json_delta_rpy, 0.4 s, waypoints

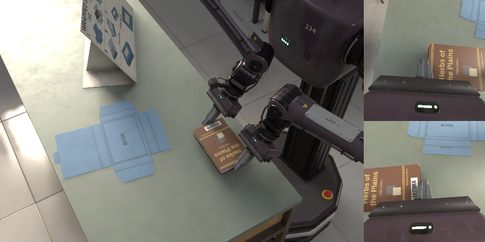R 414 -70 59, 60 -11 -79, -16 -99 1, 0. L 444 115 59, 61 -8 -79, -15 -99 -1, 0. Base. Camera 1006 610 1213, -36 -50 -79, -79 61 -2

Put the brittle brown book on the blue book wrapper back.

{"right": {"position": {"x": 43.1, "y": -47.7, "z": 1.4}, "rotation": {"roll": 0.8, "pitch": -0.3, "yaw": -1.7}}, "left": {"position": {"x": 49.0, "y": -57.3, "z": 1.6}, "rotation": {"roll": -0.7, "pitch": 0.0, "yaw": -2.4}}, "base": {"forward": -0.1, "left": 0.1, "turn_left": 0.0}}
